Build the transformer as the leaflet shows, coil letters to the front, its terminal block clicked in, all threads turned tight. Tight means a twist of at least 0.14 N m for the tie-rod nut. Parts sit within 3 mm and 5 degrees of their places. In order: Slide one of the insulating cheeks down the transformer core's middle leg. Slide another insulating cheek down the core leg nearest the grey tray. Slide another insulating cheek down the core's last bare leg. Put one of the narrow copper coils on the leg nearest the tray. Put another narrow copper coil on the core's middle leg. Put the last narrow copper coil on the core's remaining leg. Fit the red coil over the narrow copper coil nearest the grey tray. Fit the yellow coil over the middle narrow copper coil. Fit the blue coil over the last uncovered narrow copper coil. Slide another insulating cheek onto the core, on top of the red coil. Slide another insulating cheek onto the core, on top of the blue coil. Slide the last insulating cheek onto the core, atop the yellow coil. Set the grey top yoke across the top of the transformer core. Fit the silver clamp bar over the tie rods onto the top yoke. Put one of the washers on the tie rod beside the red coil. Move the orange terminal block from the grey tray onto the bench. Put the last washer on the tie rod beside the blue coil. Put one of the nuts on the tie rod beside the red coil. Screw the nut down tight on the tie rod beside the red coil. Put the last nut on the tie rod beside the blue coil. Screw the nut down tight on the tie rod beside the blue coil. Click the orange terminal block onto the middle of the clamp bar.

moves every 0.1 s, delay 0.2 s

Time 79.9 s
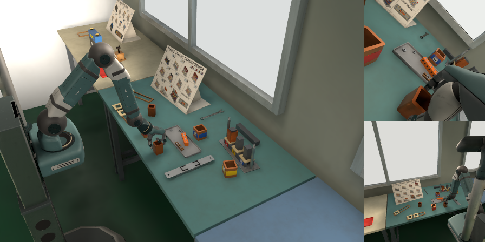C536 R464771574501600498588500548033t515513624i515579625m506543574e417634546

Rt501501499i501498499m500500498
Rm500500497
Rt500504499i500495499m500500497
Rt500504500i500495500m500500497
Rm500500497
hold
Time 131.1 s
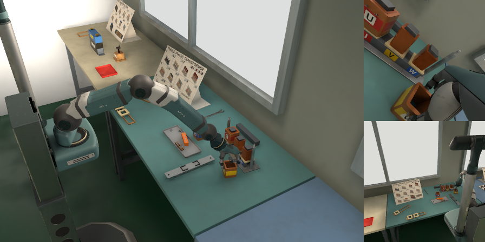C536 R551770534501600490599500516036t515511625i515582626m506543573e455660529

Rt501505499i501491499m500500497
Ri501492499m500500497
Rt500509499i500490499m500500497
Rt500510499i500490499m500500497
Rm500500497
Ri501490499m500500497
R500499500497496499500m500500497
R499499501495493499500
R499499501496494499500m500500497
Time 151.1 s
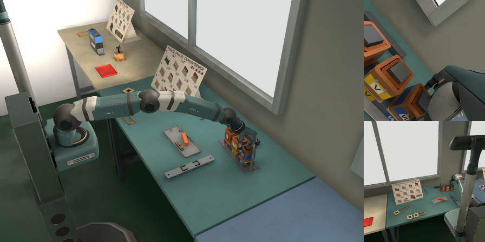C536 R575760552508598481592500538045t516505625i515588626m507544574e461682537

R499480500
R500483500
R500490500
hold
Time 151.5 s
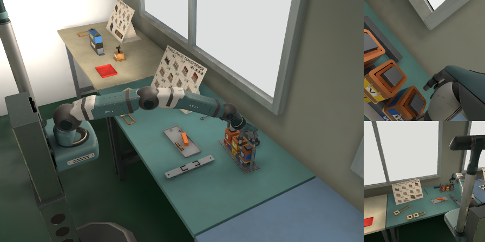C536 R575752552508598481592500538045t516505625i515588626m507544574e460678537

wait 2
Ri500501500m500500501
Rt499496500i502505500m499501512
Rt499490500i505511500m498514535
Rt500485499i506511500m499537547
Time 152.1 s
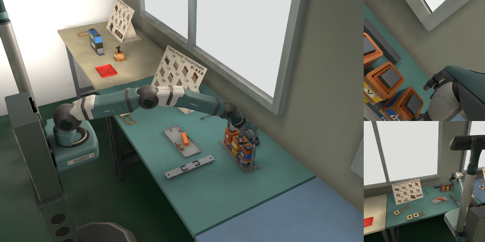C536 R575752552508598481592500538045t516505625i515588626m507544574e460677537

Rt500487498i506511499m501557537
Ri505507498m502543517
Rm501527502
Rm500512499
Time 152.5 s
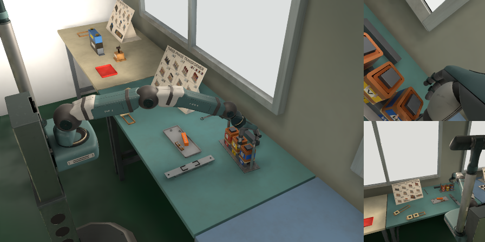C536 R575752552508598481592500538090t515490624i522603625m505588626e460677537

Ri500503499
hold
hold
R490490511500499500500t500506501i500498500m500497500
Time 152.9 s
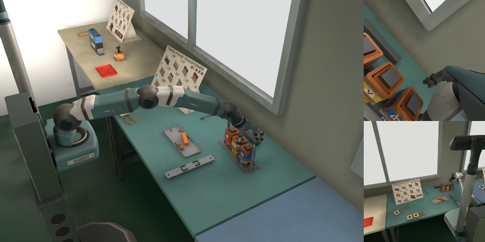C536 R575752552508598481592500538096t515488623i524602625m506605625e460677537

R478480523501497500500t500516502i500488501m500488500
R465477535502497500500t500515501
R457481542503497501500t500506500i500493499m500488500
R454484547504497501500t500503500i500501499m500495500
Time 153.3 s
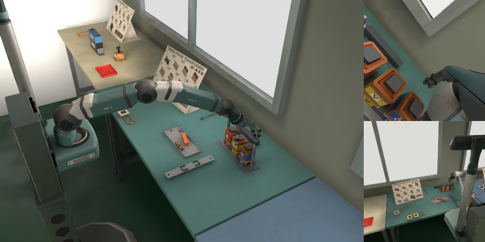C536 R570748557509598482592499540090t515495624i523599627m506602625e457668539

R453486548505497502500i500498499m500496500
R452489549505497502500t500505500i500501500m501500500
R452494550505497502500t500510500i500497500m500497500
R452501550505497503500t500503500m500498500
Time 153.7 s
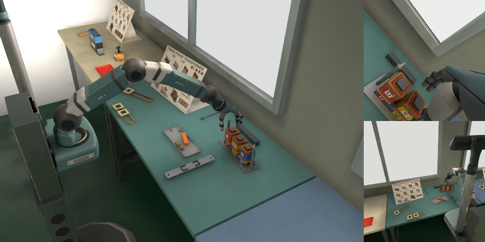C536 R551740575509599488590497544073t515503624i523592626m506591625e446648545

R452507550505497503500t500497500m500499500
R453510550505496502500
R452511550505496502500
R452511550505495503500
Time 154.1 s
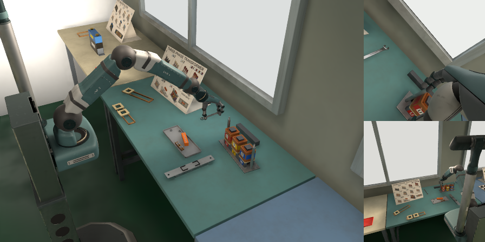C536 R528741599507600497587496549067t515507625i523589626m506589625e434638554

R452510550505495503500
R452511550505495503500
R452511550505495503500
R452511550504494504500
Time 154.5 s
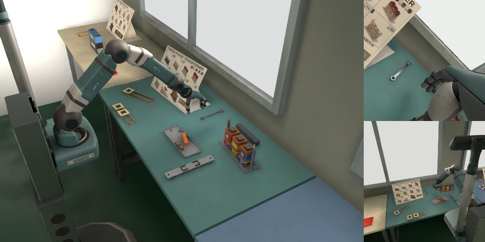C536 R510745617504600503584495554069t515505624i523589626m506589625e429636560

R451510550504494504500
R451510550505495504500
R452510549505495504500
R452511550504494504500
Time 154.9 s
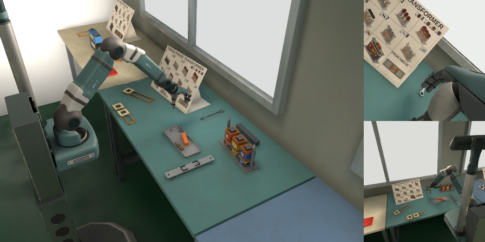C536 R487750641498599510579495561069t515504624i523589626m506589625e422638572

R451511550504494504500
R451510550504495504500
R452510549504495504500
R451511549504495504500
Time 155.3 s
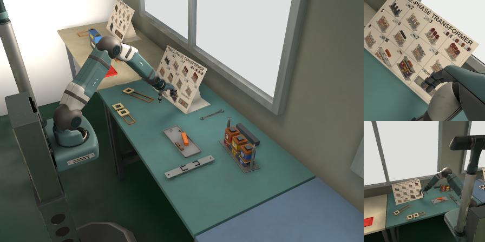C536 R469754659492599515575496566069t515504624i523589626m506589625e417641580

R452510549503496505500
R451510549503496505500
R452510548503496505500
R452511548503496504500
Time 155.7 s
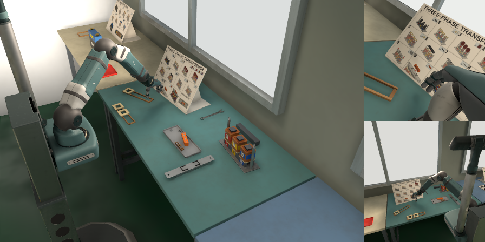C536 R446759683483597519570498572069t515504624i523589626m506589625e408651593

R453511548503496504500
R453510548503495504500
R455510547502495502500
R460510541501494501500
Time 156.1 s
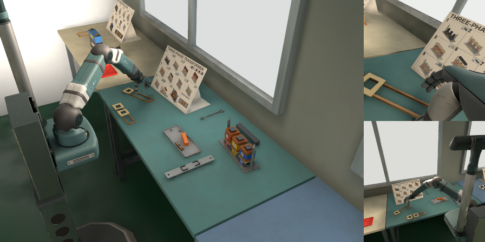C536 R425764704475595521565500576069t515504624i523589626m506589625e400664603

R466510534501495500500
R475511525501496500500
R483512518501497500500
R491508510
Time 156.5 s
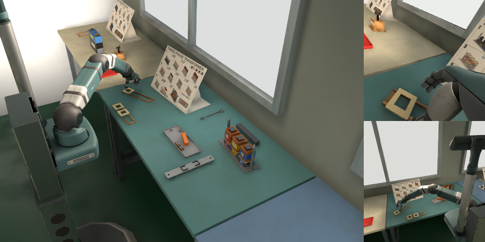C536 R410768719472594519559501581069t515504624i523589626m506589625e394676608

hold
hold
hold
R502510500
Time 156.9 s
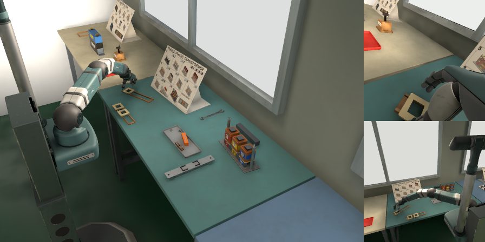C536 R405771724472594519557500582069t515504624i523589626m506589625e392684610

R502520501
R501521500
R501516500
R500509500
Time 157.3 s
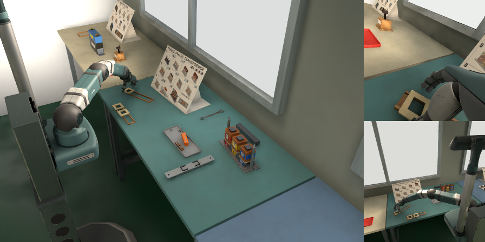C536 R405775724472594519557500582069t515504624i523589626m506589625e392688610

hold
hold
Rt500505500i500495500m500494500
Rt500511500i500489500m500488500
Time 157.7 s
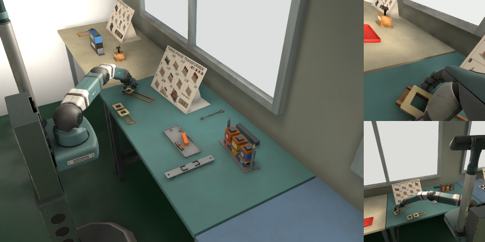C536 R405780724472594520557500582069t515504624i523589626m506589625e392692610

Rt500511500i500489500
Rt500502500i501500500m500499500
Rt501506500i500501500m500499500
Rm500499499
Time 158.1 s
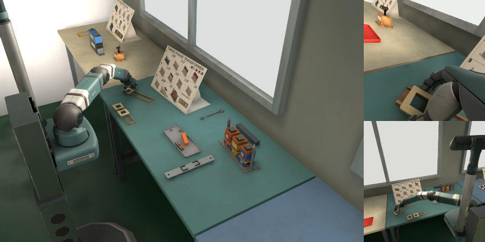C536 R405780724472594520557500582055t515511625i524581626m506581626e392692610

Ri500497499m500496499
Rt500506499i500496499m500495499
hold
Ri500497500
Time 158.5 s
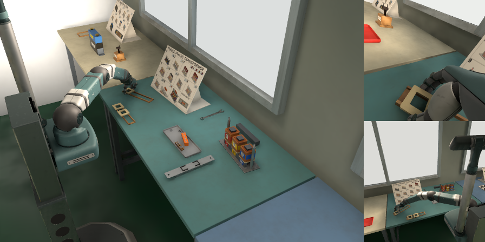C536 R405780724472594520557500582054t515512625i524582625m506581625e392692610

hold
R502498498
R508487492500502500500
R517476484500503500500
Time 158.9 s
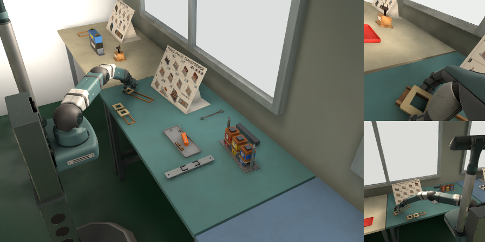C536 R405780724472594520557500582054t515512624i524581625m507581625e392692610

R530475472500505500500
R541481461500508500500
R547485455500509500500
R549486453499509500500
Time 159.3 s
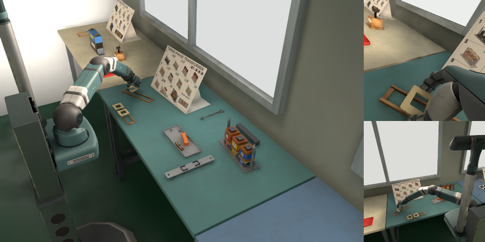C536 R415771715473594522562500578054t515512624i524581625m507581625e396678608

R551487453499510500500
R551487453499510500500
R551487452499510500500
R551487452499511500500
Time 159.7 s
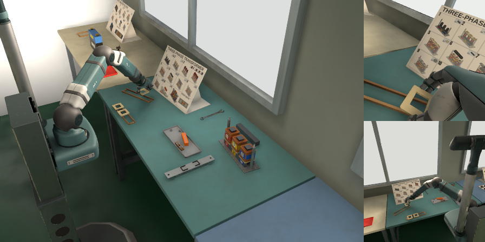C536 R436765695476594526573500569054t515512624i524581625m507581625e405660599

R551487452499511500500
R552487452499511500500
R552487453499511500500
R552487452500512500500
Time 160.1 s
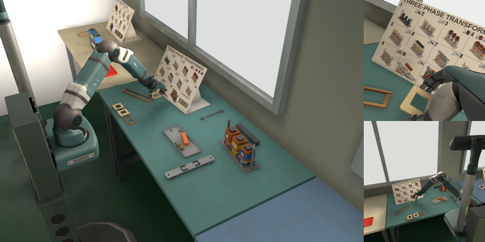C536 R457759675480594529583500556054t515512624i524581625m507581625e413650589

R552487452500512500500
R551487452499512500500
R551487452499512500500
R552488451499512500500
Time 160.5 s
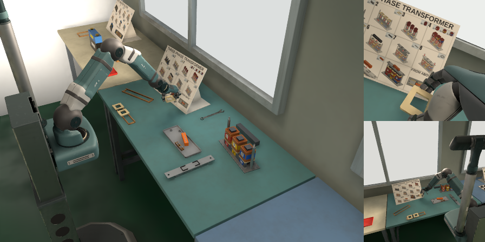C536 R479754656486594532591500541054t515512624i524581625m507581625e421643579

R552487452500512500500
R551487452500512500500
R551487451500511499500
R550487451499511499500
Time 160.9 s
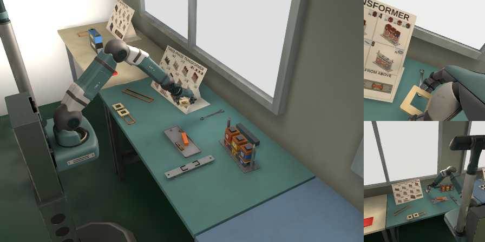C536 R501748636491594534597500524054t515512624i524581625m507581625e427640568

R551486451499511500500t499507499
R551487452500511500500
R551487451500511500500
R550488451500510500500
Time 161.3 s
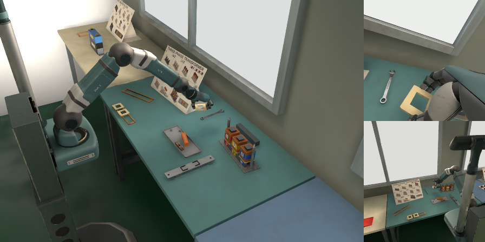C536 R523742615497594534600500507054t515512624i524581625m507581625e434640559

R550491451500510499500
R550496451500510499500
R547506454500509500500
R543517458500508500500
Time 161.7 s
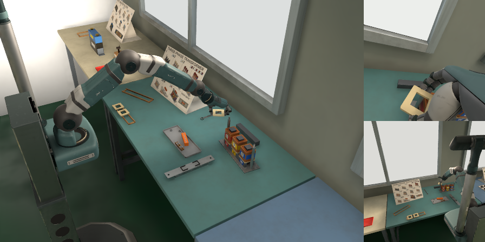C536 R544738595503594535600500492054t514512624i524581625m507581625e441644551

R533527467500506499500
R523531477500504499500
R513528487
R506522493
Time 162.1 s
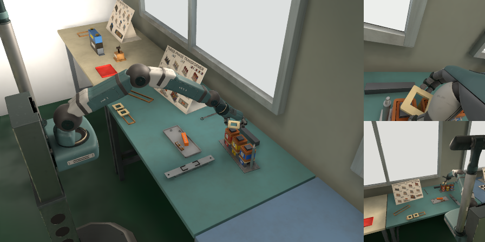C536 R561746580506594534598501481054t514512624i524581625m507581625e451657545

R502512497t501507500
hold
hold
hold
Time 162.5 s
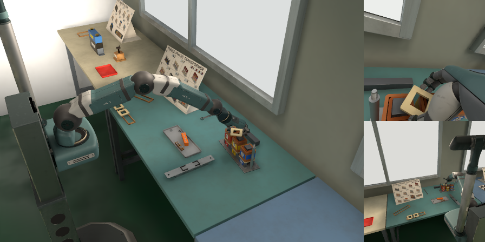C536 R564754577507594534598500480054t514512624i524581625m507581625e455665544

R500501501494494500500t501506500i500498500
R500502502489487501500t501505500m500497499
R501501503486483501500i500499500
R501501503485482501500t500504500
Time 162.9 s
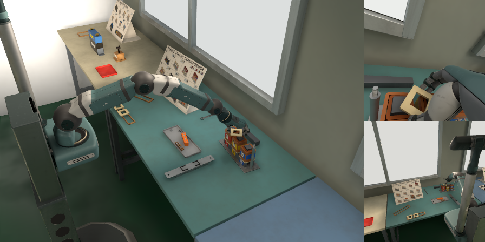C536 R563754577503596527599499489054t515512624i524581625m507581625e455666545

R500500502486481500500m500497500
R500500502486481498500t499504500
R499500503486481497500
R499500503487482497500t499503500i500499500m500498499
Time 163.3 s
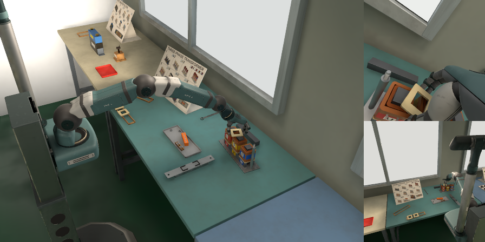C536 R563755577499600508599500514055t516511624i524582625m507581625e456669546

R499500501492489498500t500501500m500499500
Rt501499500i500501500m500501500
Rt501497500i500504500m500503500
R500500500500500500500t500496500i500505500m500504500
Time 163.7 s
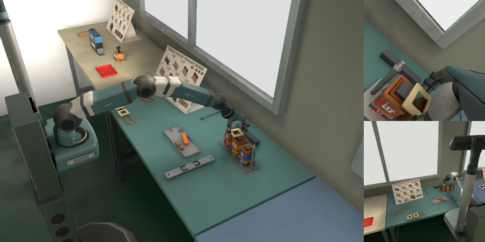C536 R563755578503600493594500534055t515511624i524582625m507581625e456670547

hold
Ri500501500m500503500
hold
Rt500506500i500494500m500495500
Rt500506500m500495500
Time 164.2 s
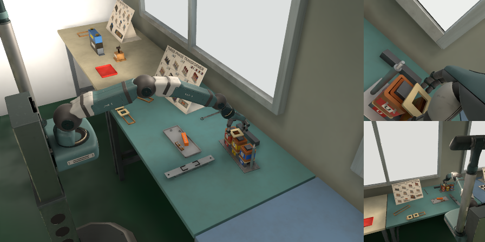C536 R563755578503600493594500534064t515507624i524586625m507586625e456670547

Ri500494500m500495500
Rt499500500i499500500m500495500
Rt500503500i499499500m500499500
Rt500504500
Rt500505500i500498500
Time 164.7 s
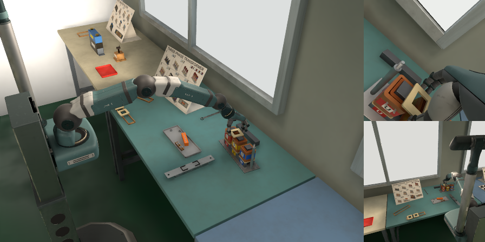C536 R563755578503600493594500534056t515510624i524581625m507581626e456670547

Rm500499499
Rm500498499
hold
hold
R499494504t501506500i500497500m500497500
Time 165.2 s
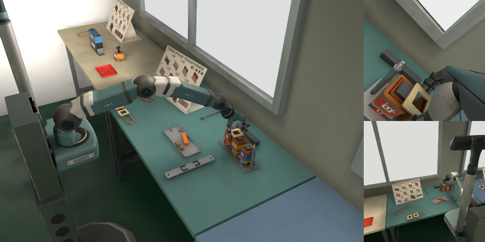C536 R563755578503600493594500534055t515511624i524582625m507581625e456670547

R497489508500499500500t501507500i500496500
R494491514499497500500
R493497518499496500500m500496500
R494501517500497500500
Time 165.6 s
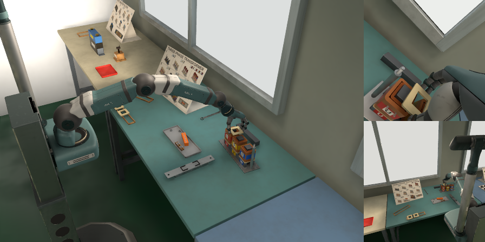C536 R562752581503600493593500536054t515512625i524581625m507581625e455668548

R495502513500498500500
R497501507
R499500503500499500500
hold
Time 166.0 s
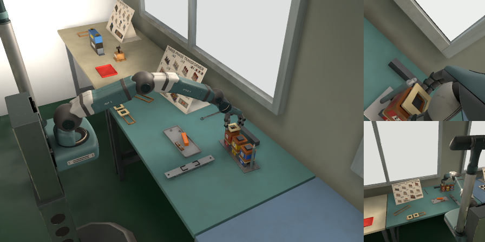C536 R560752586503600493592500540054t515512625i524581625m507581626e455668550

R500500500
R500501499
R500503499
R501505500
R501506500
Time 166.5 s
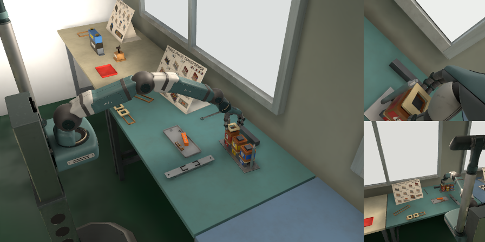C536 R560752587503600492592500540054t516512625i524581625m507581626e454668551

R500506500
R500505499
R500505500
R500504500
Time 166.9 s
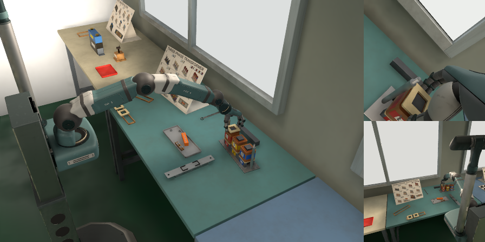C536 R560755587503600492592500540054t516512625i524581625m507581626e455670551

hold
hold
hold
R500501500
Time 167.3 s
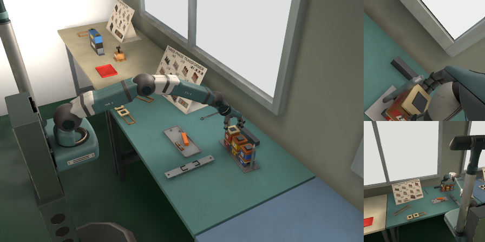C536 R560756587503600492592500540054t516512625i524581625m507581626e455671551

R500502500
R500502500
hold
hold
Rt500504500i500498500m500499500
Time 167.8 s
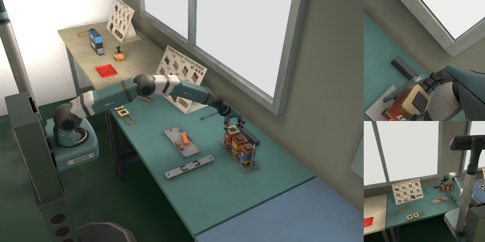C536 R560757587503600492592500540054t515512625i524581625m507581626e455671551

Rt500501500i500501500m500500501
Rt500498500i500502500m500502500
Rt500496500i500504500m500504500
Rt500494500i500506500m500507499
hold
Rt500498500
Rm500501500
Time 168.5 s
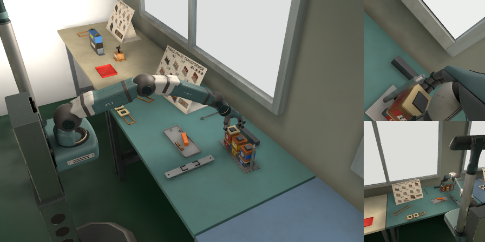C536 R560757587503600492592500540065t515507625i524586625m507586626e455671551

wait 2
R495483499
R488465498
R476456497500499499500
R463460496
